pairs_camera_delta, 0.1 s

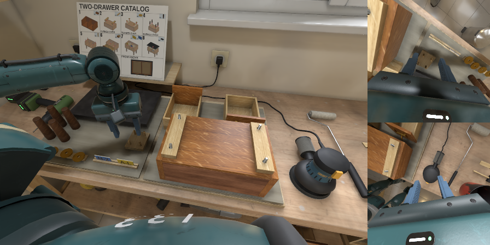R 424 -28 358, -14 49 86, 90 -31 32, 44. L -166 28 506, 1 71 71, -99 10 -9, 52. Base. Head 26 45. Camera 544, 0 -71 -71

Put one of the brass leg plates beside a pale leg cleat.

R: position x=+0 y=+0 z=+0 rotation rx=+0.1 ry=+0.0 rz=-0.1 | L: position x=-53 y=+13 z=+13 rotation rx=+0.0 ry=-5.3 rz=-4.6 | base forward=+0 left=+0 turn_left=+0.0
